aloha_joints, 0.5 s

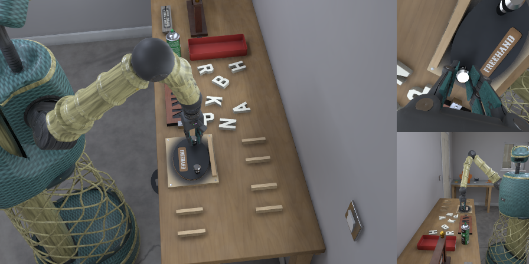R joints 146 30 5 130 -65 -30 151, 551 -307 61, 0 0 -100, -98 22 0, 26. Torso joints 657. Camera 6 -1323 1470, 31 56 -77, 85 -53 -4
[2.542, 0.520, 0.089, 2.266, -1.129, -0.529, 2.631, 0.24, 0.657]

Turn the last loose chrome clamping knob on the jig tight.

[2.542, 0.539, 0.100, 2.265, -1.146, -0.546, 2.548, 0.34, 0.657]
